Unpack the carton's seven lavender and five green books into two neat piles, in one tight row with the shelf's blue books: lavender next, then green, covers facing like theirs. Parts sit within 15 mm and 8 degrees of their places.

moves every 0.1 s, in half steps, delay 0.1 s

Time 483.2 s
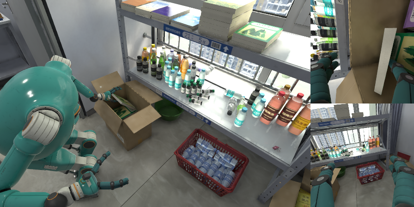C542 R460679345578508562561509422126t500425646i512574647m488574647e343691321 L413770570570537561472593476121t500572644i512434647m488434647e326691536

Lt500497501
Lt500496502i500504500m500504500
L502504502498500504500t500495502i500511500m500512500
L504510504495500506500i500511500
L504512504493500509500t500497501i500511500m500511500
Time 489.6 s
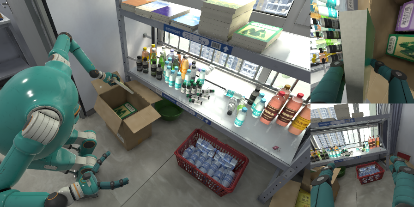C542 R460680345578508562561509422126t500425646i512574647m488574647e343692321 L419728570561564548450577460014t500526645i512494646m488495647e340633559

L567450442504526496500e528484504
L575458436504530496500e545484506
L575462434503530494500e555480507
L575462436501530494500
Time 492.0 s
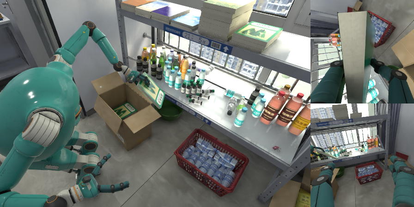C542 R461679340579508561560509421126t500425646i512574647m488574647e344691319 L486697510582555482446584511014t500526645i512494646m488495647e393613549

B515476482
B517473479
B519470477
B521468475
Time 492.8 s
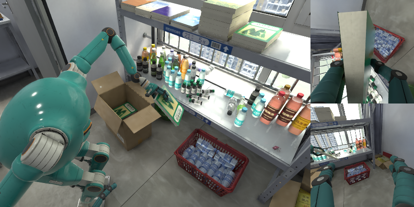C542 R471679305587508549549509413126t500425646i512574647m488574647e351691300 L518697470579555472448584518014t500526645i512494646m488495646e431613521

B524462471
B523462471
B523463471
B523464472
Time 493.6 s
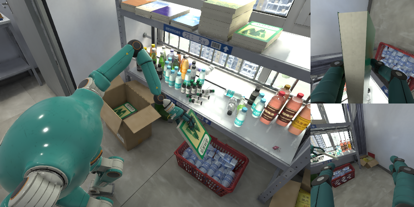C542 R475680259594508534533509406126t500425646i512574647m488574647e357691275 L551697413573555458452584527014t500526645i512494646m488495646e474613479

B515476481
B513479484
B511483487
B509488490
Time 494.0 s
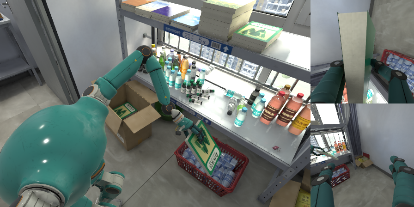C542 R475680243596508528527509404126t500425646i512574647m488574647e358691266 L559697392570555454454584530014t500526645i512494646m488495646e486613463

B506492493
B503496496
hold
hold
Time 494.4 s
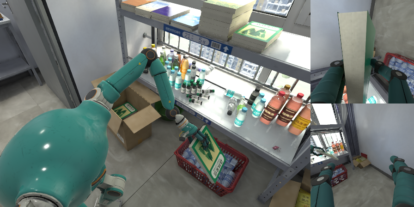C542 R475680237596508526525509404126t500425646i512574647m488574647e358691263 L563697384569555453455584531014t500526645i512494646m488495646e491613456

hold
hold
Lt500473490i500522487m500524485
hold
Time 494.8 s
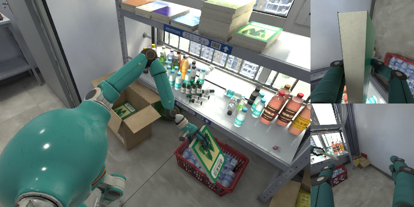C542 R475679238596508526525509404126t500425646i512574647m488574647e358691263 L562697385569555453455584531014t500526645i512494646m488495646e491613457

hold
L503456514497486492500
L506416528493474485500
L507400532493470483500
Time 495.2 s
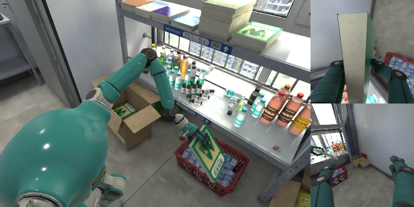C542 R475680238596508526525509404126t500425646i512574647m488574647e358691263 L563694386572553455455585528014t500526645i512494646m488495646e490612457

L507404534493468485500
L509404531495468482500
L509404531495470482500
L508402529495470482500
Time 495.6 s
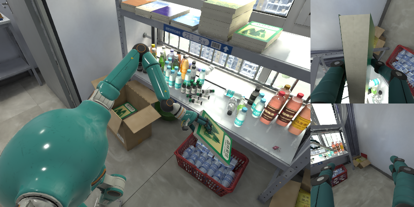C542 R475679238596508526525509404126t500425646i512574647m488574647e358692263 L565672393586542471460591513014t500527645i512495646m488495646e480611465

L508402529496468480500
L508402527498468480500
L508402529498470480500
L510400529500470480500
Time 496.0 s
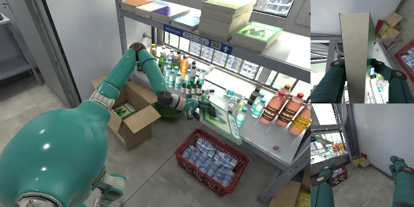C542 R475679238596508526525509404126t500425646i512574647m488574647e358692263 L567652400595530491470595503014t500527645i512495646m488495646e477610467

L510400529500468480500
L510400527502468480500
L510400527502470480500
L510402527504470480500
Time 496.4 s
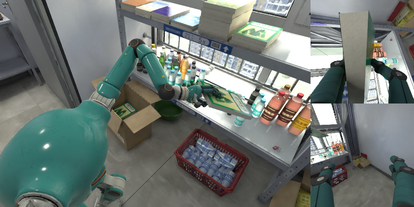C542 R475679238596508526525509404126t500425646i512574647m488574647e358691263 L570628408597516517484599497014t500527645i512495646m488495646e478601461

L510402527504468482500
L510402527506468481500
L508402527508470481500e498452454
L508404529508470481500e504464457
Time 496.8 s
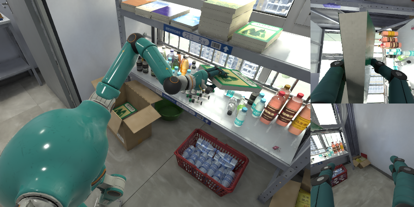C542 R475679238596508526525509404126t500425646i512574647m488574647e358691263 L573609414593505537495600498014t500527645i512495646m488495646e478593454

L510402527508470481500e515478463
L512406527509468483500e521486464
L510406525511470485500e523490464
L510414523511474487500e519494468
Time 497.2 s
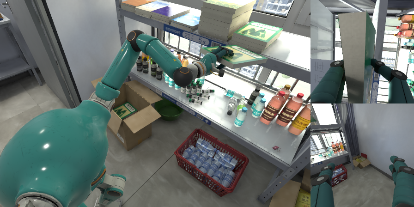C542 R475679238596508526525509404126t500425646i512574647m488574647e358691263 L575588421581492558507600504014t500527645i512495646m488495646e480587445

L508426521509478487500e518496470
L505448514507484491500e514500481
L503468508505490494500e511502489
L500484504
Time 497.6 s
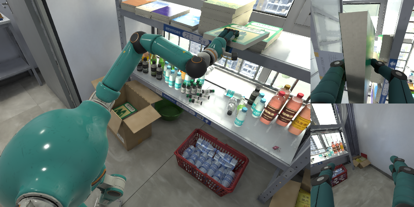C542 R475679238596508526525509404126t500425646i512574647m488574647e358692263 L577572427569484570512599511014t500527645i512495646m488496646e484586439

L500494500504500498500
L500496500
hold
hold
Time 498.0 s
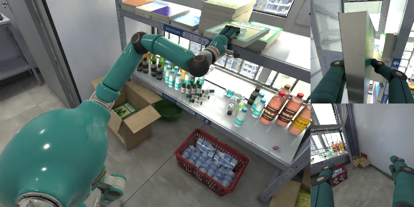C542 R475679238596508526525509404126t500425646i512574647m488574647e358692263 L577571427568482571513598513014t500527645i512495646m488496646e485586438

hold
L498498500504500498500
L502498504
L526504526
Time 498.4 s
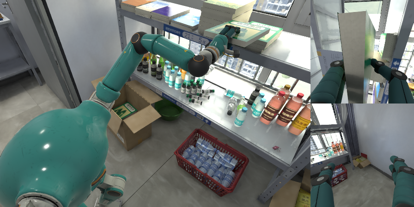C542 R475679238596508526525509404126t500425646i512574647m488574647e358692263 L577571427568481571513598513014t500527645i512495646m488496646e485586439

L551512552504500498500
L562516565506500496500e522532518
L560514565506500496500e523534516
L559514563506500496500
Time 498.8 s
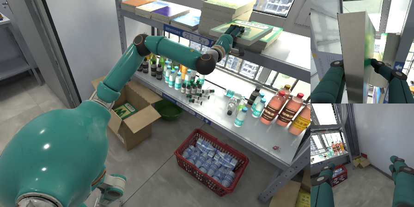C542 R475679238596508526525509404126t500425646i512574647m488574647e358692263 L586573437567479571514598515014t500527645i512495646m488496646e488590441

L559514561
L557514559504502496500
L555516558504502498500
L551518554
